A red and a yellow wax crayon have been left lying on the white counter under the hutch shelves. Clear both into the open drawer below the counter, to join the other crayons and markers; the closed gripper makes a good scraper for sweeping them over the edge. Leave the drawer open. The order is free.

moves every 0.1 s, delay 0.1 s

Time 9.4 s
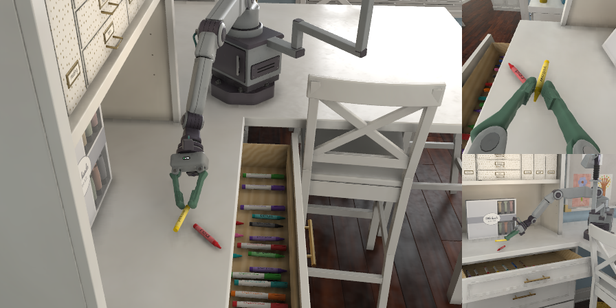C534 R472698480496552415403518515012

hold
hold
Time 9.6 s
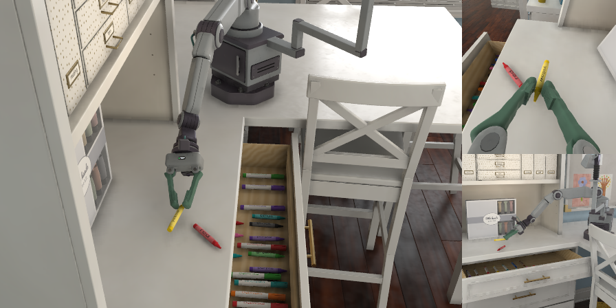C534 R470698480495552415402516515012

hold
hold
hold
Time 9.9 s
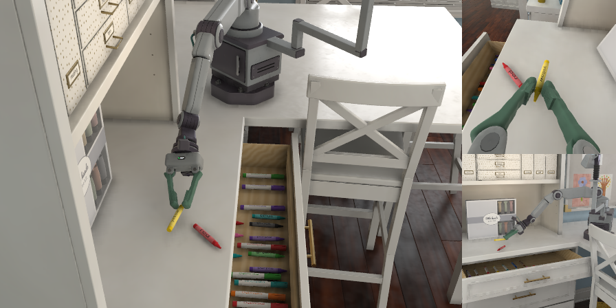C534 R470698480495552415402516515012

R501500499
hold
hold
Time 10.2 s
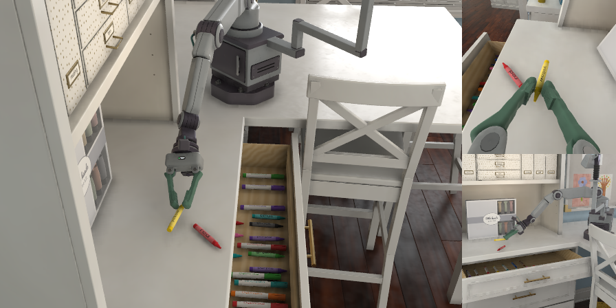C534 R470698480495552415402516515012

hold
R505505500500493500500
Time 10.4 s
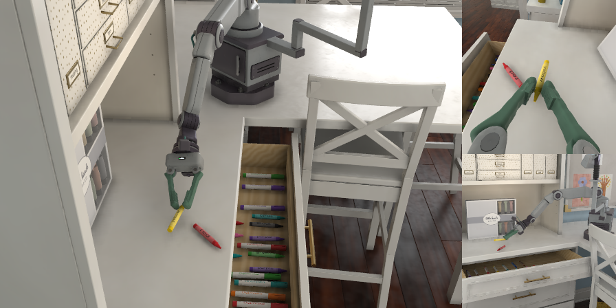C534 R470698479495552415402516515012

R510512500500487500500
R509516501500489500500
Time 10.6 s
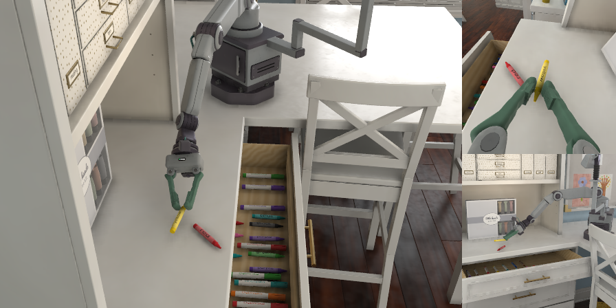C534 R472699479501552415402516509012

R504515501
R505510500
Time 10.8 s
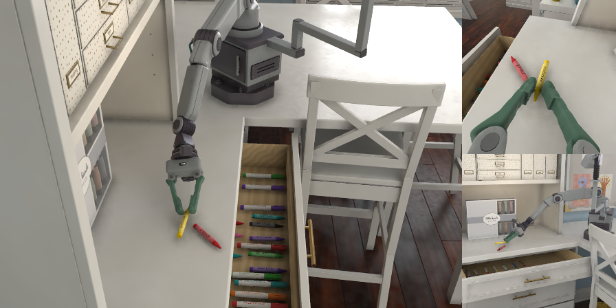C534 R473703479507552415401516502012

R509505498500499500500
R515501497500497500500
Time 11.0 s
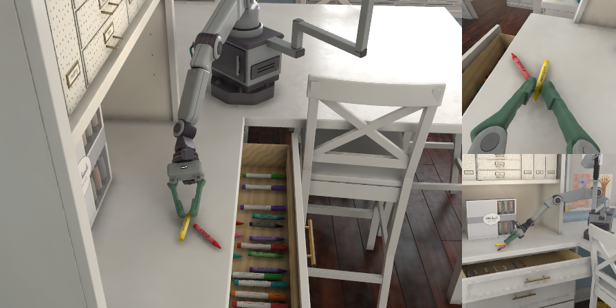C534 R475704479507552415401516502012

R519500496500497500500
R526500495500496500500
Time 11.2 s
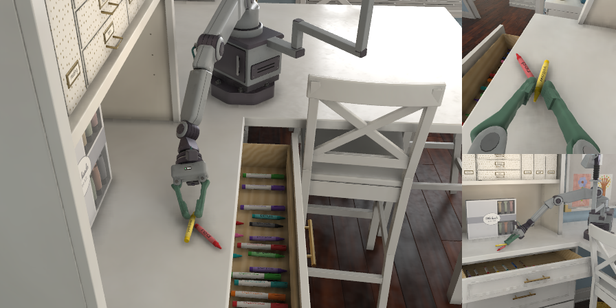C534 R478705479509552415401516500012

R531500495500495500500
R533500496500494500500
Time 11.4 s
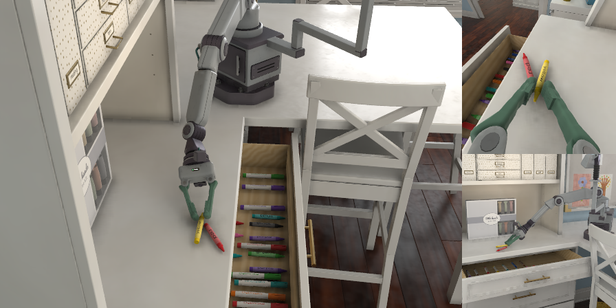C534 R484705477511552416401516497012

R533500496500494500500
R531500497500495500500
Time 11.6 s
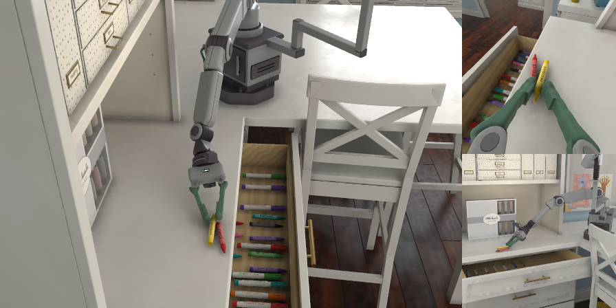C534 R491705477515552416402516492012

R527500498500496500500
R523500499500496500500
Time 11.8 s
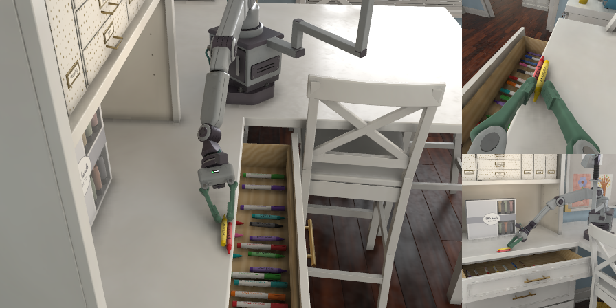C534 R497705476518552417402516489012

R519500499500496500500
R512500500
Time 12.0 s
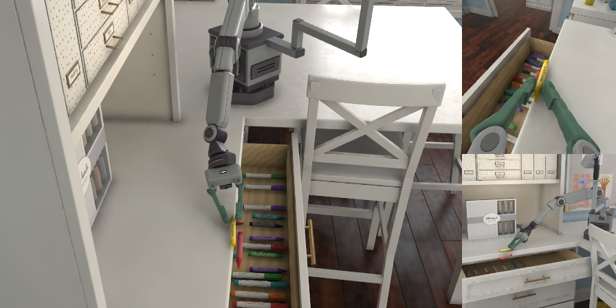C534 R502705476520552417402516486012

R504500500
hold
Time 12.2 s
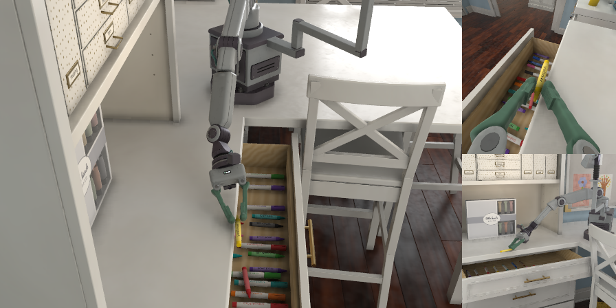C534 R504705476521552418402516485012

hold
hold
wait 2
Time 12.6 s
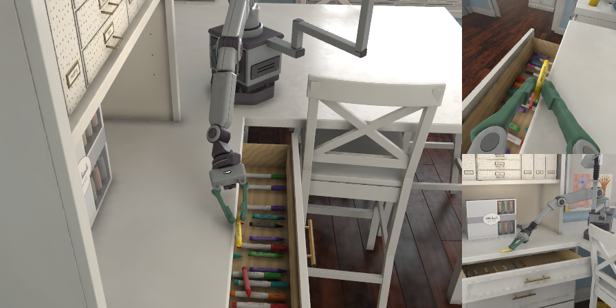C534 R504705476521552418402516485012

R499500500
hold
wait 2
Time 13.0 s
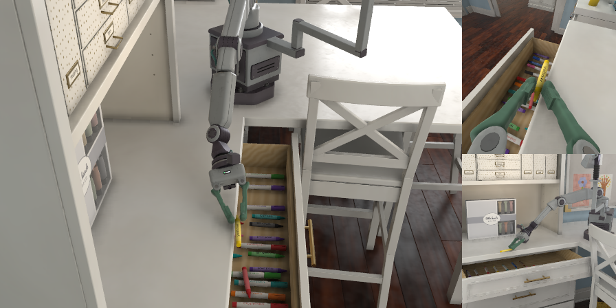C534 R504705476521552418402516485012

R512498504500501500500
R524497508500502499500
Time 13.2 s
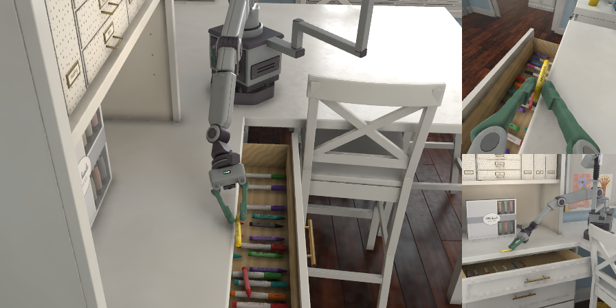C534 R504705476521552417402516485012

R529498513501504499500
R528501517501506499500
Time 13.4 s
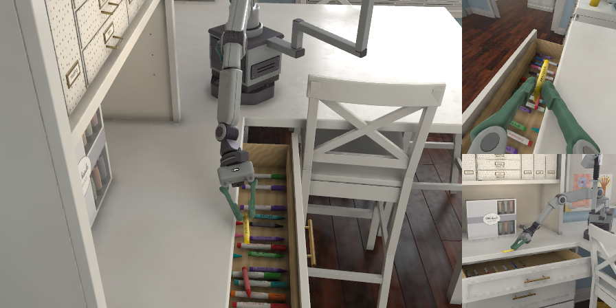C534 R510704478520552417402517487012

R528503519501507499500
R526512523503507498500
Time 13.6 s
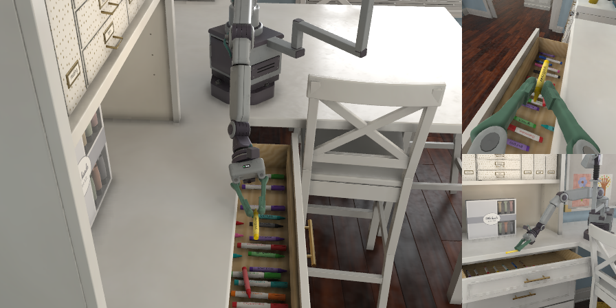C534 R516704482516553417402517492012

R525525529504508498500
R519539532505505499500
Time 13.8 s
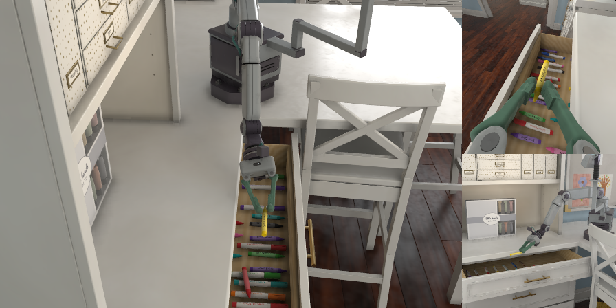C534 R522707487512555417402519498012

R512548530506501500500
R506550525507499500500
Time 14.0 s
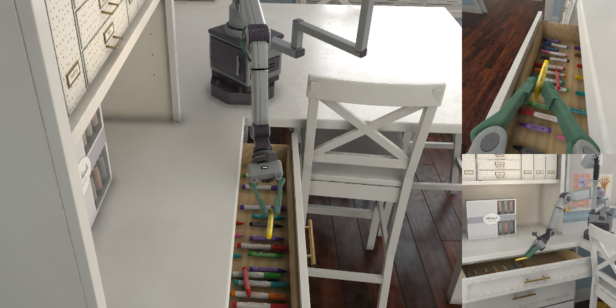C534 R525717494510558419402519502012

R503549520508500500500
R501541514506500500500
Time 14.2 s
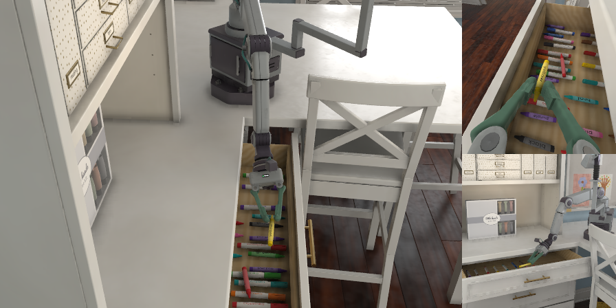C534 R526728499510562422402519502012

R500530509504500500500
R500519505
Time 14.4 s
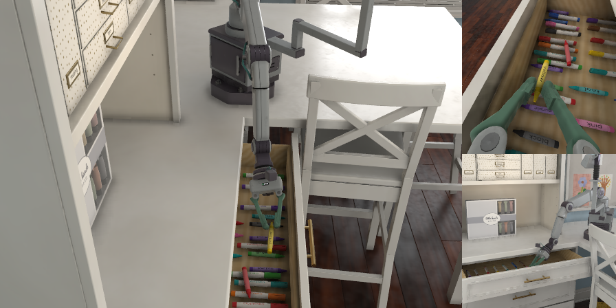C534 R527736502510565425402519503012

R500511502
R500506501
